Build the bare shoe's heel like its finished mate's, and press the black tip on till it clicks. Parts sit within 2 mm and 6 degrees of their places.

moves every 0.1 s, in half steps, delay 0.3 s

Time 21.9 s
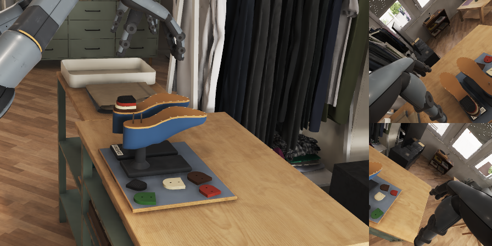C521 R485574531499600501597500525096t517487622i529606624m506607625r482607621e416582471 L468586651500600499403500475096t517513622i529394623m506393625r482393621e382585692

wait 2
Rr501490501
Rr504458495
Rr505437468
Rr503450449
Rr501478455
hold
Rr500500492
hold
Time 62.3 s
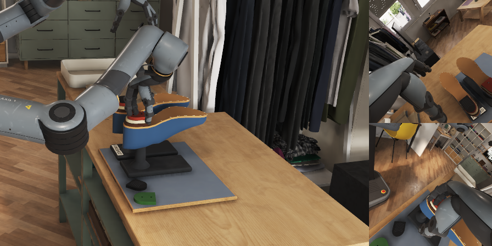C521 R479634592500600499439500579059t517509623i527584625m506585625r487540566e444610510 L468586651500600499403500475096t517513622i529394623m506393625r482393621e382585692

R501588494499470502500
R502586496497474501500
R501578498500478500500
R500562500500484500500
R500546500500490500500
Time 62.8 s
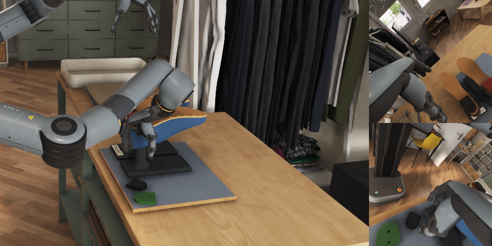C521 R479658587500600499419500558060t517508623i527584625m506585625r487540567e443619511 L468586651500600499403500475096t517513622i529394623m506393625r482393621e382585692

R500524500
R498508499
hold
hold
R502518505501502498500e501500503
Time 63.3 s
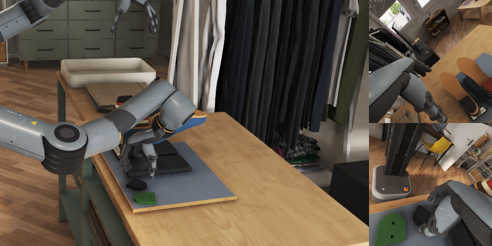C521 R479671587500600499413500549060t517508623i527584625m506585625r487540567e442625516 L468586651500600499403500475096t517513622i529394623m506393625r482393621e382585692

R503536508500504500500
R503538508500504500500
R502532505
R502524501
R500516500
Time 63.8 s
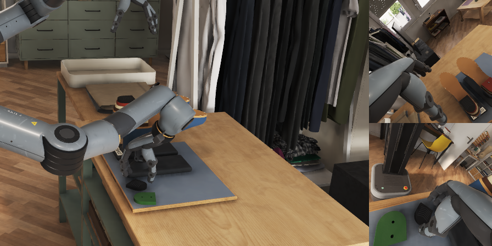C521 R479676587500600499414500551060t517508623i527584625m506585625r487540567e442625516 L468586651500600499403500475096t517513622i529394623m506393625r482393621e382585692

R498508499
hold
hold
hold
Rt500506500i500496500m500495500
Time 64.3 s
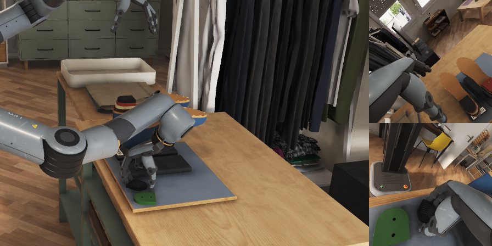C521 R480680588500600499414501551059t517508623i527584625m506585625r487540567e442628517 L468586651500600499403500475096t517513622i529394623m506393625r482393621e382585692

hold
Ri500496500m500495500
Rt500504500i500495500m500495500
Rt500504500m500495500
Rt500499500i500495500m500499500
Ri500495500m500501500
Rt500503500i500498500m500498500
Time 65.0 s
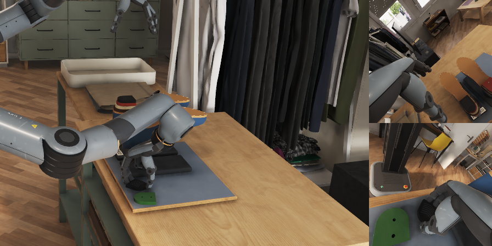C521 R479680588500600499414501551050t517514623i527581625m506580625r487540567e442628517 L468586651500600499403500475096t517513622i529394623m506393625r482393621e382585692

Rt500509499i500498499m500496499r500500497
Ri500498499
Ri500496499r500500497
Rr500500497
Rt501506500m500496500r500500497
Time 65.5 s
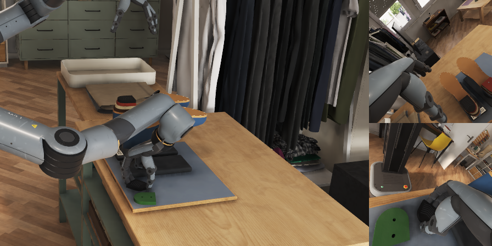C521 R479680588500600499414501551047t517514624i526578625m506578625r487540566e442628517 L468586651500600499403500475096t517513622i529394623m506393625r482393621e382585692

Rr500500497
hold
R500498500t501507499r500501498
R500494500
R500478500500504500500
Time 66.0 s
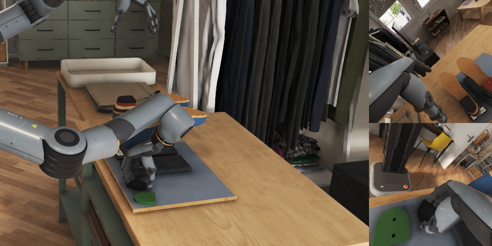C521 R479680588500600499414501551047t517515624i526578624m506578625r487540561e442628517 L468586651500600499403500475096t517513622i529394623m506393625r482393621e382585692

R500458500500508500500r500501499
R500446500500520500500
R500442500500538500500
R497444501500550500500e494484449
R497450501500554500500
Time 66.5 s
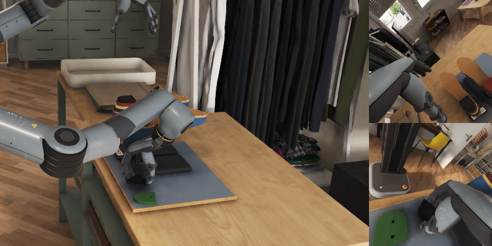C521 R480676588500600499416501554046t517515623i526578624m506578625r487542559e442627515 L468586651500600499403500475096t517513622i529394623m506393625r482393621e382585692

R498452504502556501500
R498454504502558501500
R498456504500558500500
R498458504500558500500
R500458504502558501500
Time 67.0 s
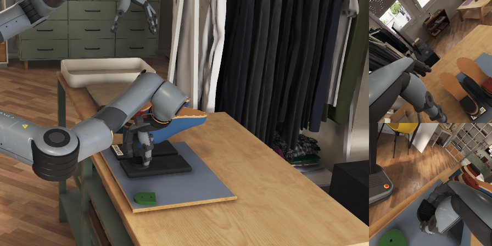C521 R480661588500600499447501585046t517515623i526578624m506578625r487542558e440623503 L468586651500600499403500475096t517513622i529394623m506393625r482393621e382585692

R499460506502558501500
R498460505500558500500
R498460505501558498500e493472477
R499458506501558498500
R499458508500558500500
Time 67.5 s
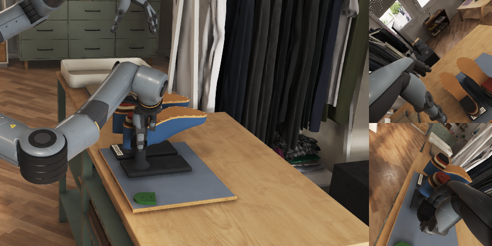C521 R480649590499600499499501600046t517515623i526578624m506578625r487542558e437619493 L468586651500600499403500475096t517513622i529394623m506393625r482393621e382585692

R500460511502558501500
R500458511502558501500
R498458514500558500500
R497458521500556500500
R498470530501554498500
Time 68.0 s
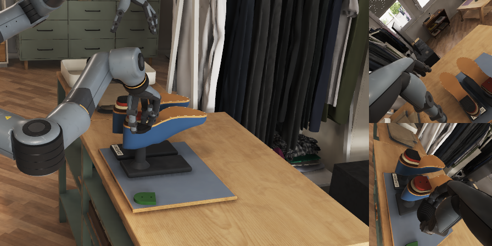C521 R479638592499600500551501586046t517515623i526578624m506578625r487542558e436613490 L468586651500600499403500475096t517513622i529394623m506393625r482393621e382585692

R499488537501550498500
R498504534500540500500
R499516526500530500500
R500516515500520500500
hold
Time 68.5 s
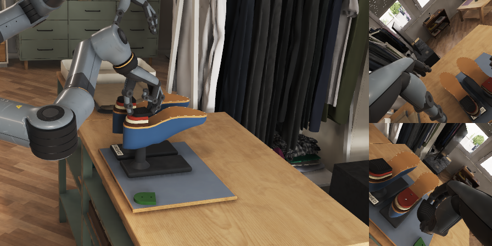C521 R479630598499600500587501549046t517515623i526578624m506578625r487542558e441609500 L468586651500600499403500475096t517513622i529394623m506393625r482393621e382585692

hold
R498500499
hold
hold
R493500525500496500500
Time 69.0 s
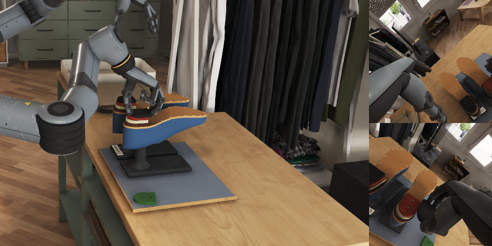C521 R479632602499600500594501535046t517515623i526578624m506578625r487542558e443609506 L468586651500600499403500475096t517513622i529394623m506393625r482393621e382585692

R485502548
R485504550500496500500t499507499i500497500
R488508538
R494506519
R498502505
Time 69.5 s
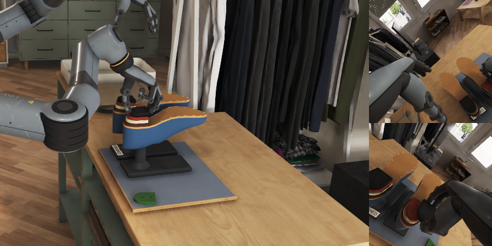C521 R477633609499600500593501537046t517515623i526578624m506578625r487542558e444609511 L468586651500600499403500475096t517513622i529394623m506393625r482393621e382585692

hold
hold
R503502499501502498500
R505504498t501507500m500496499
R503506499500502500500
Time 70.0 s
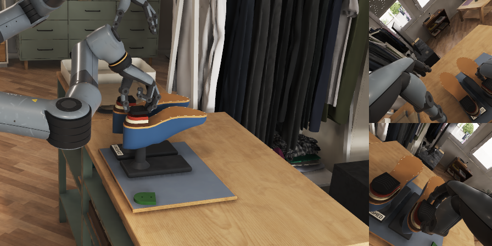C521 R476634613498600500593501538046t516515623i526578625m506578625r487542558e445610515 L468586651500600499403500475096t517513622i529394623m506393625r482393621e382585692

R500508500e500498500
R500510500e500494496
R500510500e500500500
hold
hold
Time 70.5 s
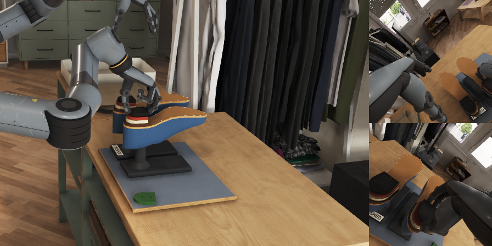C521 R476635612499600500593501536047t516515624i526578625m506578625r487542558e445610515 L468586651500600499403500475096t517513622i529394623m506393625r482393621e382585692

hold
R504494480
R510480458t502507500
R511482450
R509490456
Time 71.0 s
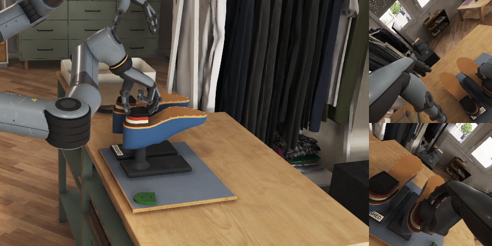C521 R477635612499600500593501537047t516515624i526578625m506578625r487542558e445610515 L468586651500600499403500475096t517513622i529394623m506393625r482393621e382585692

R505496474
hold
hold
hold
R494502524500498500500
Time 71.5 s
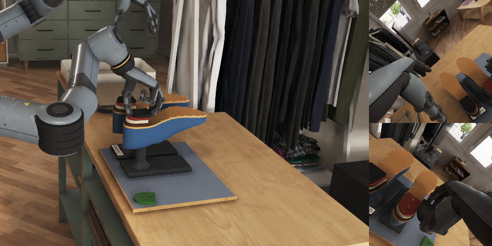C521 R479632602499600501593501537046t517515624i526578625m506577625r487542558e443609506 L468586651500600499403500475096t517513622i529394623m506393625r482393621e382585692

R488504547500494500500
R486508551
R491510540500498500500
R496506520500498500500
R498502504
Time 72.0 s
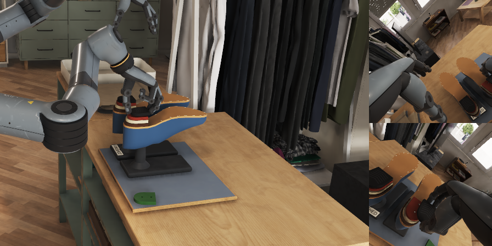C521 R477633608499600500592501539046t517515624i526578625m506577625r487542558e444610510 L468586651500600499403500475096t517513622i529394623m506393625r482393621e382585692

hold
hold
R499504502t500507499
R500508500
R500510500
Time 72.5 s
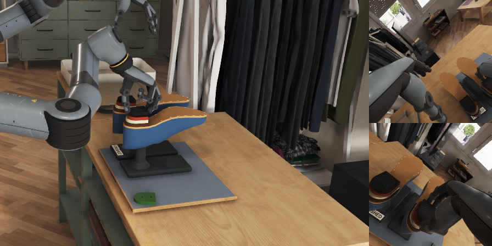C521 R476634612499600500592501540046t517515624i526578625m506577625r487542558e445610515 L468586651500600499403500475096t517513622i529394623m506393625r482393621e382585692

R500510500
hold
R500508500
hold
hold
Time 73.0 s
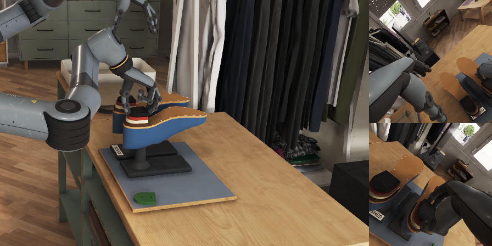C521 R476635612499600501592501540047t517515624i526578625m506577625r487542558e445611514 L468586651500600499403500475096t517513622i529394623m506393625r482393621e382585692

R503492477e497488477
R510480457e494484460
R514482449
R509490456
R504496476
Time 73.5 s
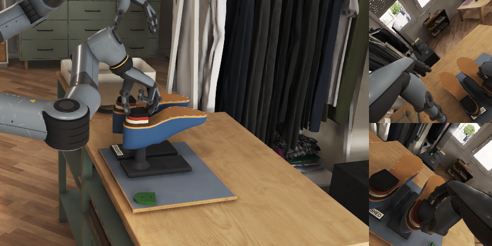C521 R477634610499600500592501540047t517515624i526578625m506577625r487542558e445610513 L468586651500600499403500475096t517513622i529394623m506393625r482393621e382585692

R502498495
hold
hold
R492502523
R486504546
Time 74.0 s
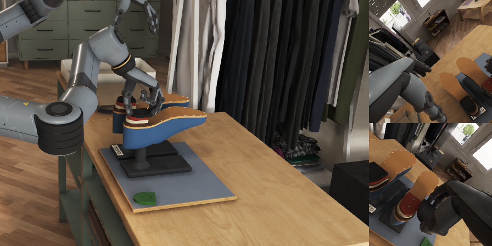C521 R479632602499600500592501540047t517515624i526578625m506577625r487542558e443609505 L468586651500600499403500475096t517513622i529394623m506393625r482393621e382585692

R487506549
R492510538
R496508520
hold
hold
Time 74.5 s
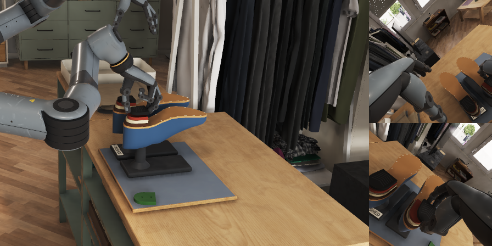C521 R477634611499600500592501540047t517515624i526578625m506577625r487542558e445609512 L468586651500600499403500475096t517513622i529394623m506393625r482393621e382585692

hold
hold
R501504503
R500506500
R500506500
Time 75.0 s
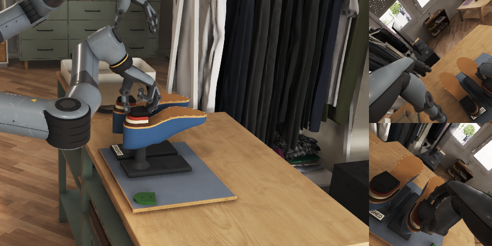C521 R476634612499600500592501540047t517515624i526578625m506577625r487542558e445610514 L468586651500600499403500475096t517513622i529394623m506393625r482393621e382585692

R500508500
R500510500
hold
hold
R500502500
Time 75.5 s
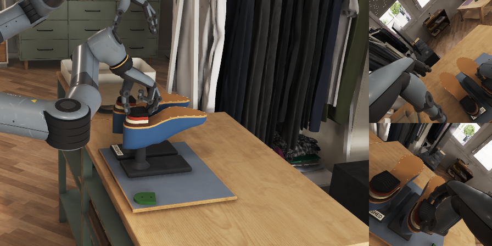C521 R476635612499600500592501540047t517515624i526578625m506577625r487542558e445610514 L468586651500600499403500475096t517513622i529394623m506393625r482393621e382585692

R500496500
R498494499
R496494498
R496496498
hold
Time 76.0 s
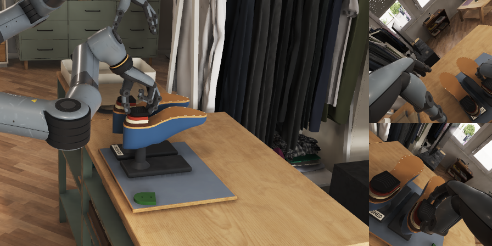C521 R476635612499600500592501540047t517515624i526578625m506577625r487542558e445610514 L468586651500600499403500475096t517513622i529394623m506393625r482393621e382585692

hold
hold
R499498502490500498500
R498500504483500495500
R498502505488500497500
R499504502
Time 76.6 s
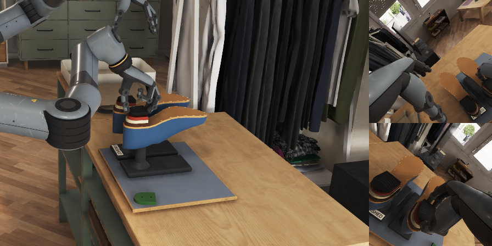C521 R476634612499600500592501540047t517515624i526578625m506577625r487542558e445610514 L468586651500600499403500475096t517513622i529394623m506393625r482393621e382585692

R501506498
R501506498
R500504500
hold
hold
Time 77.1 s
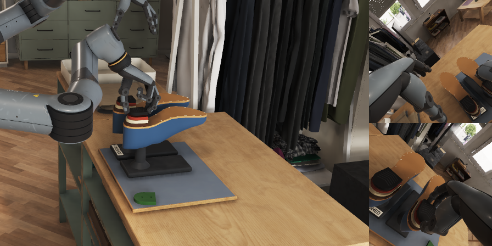C521 R476635613501600492592503540047t517515624i526578625m506577625r487542558e446608518 L468586651500600499403500475096t517513622i529394623m506393625r482393621e382585692

hold
R498506499t500512499i500495500m500494499
R498510499t501526494i499488498m500488496r500500501
R500514500t503541487i498480496m500480493
R500518500t505545483i498477494m500477491r500500499
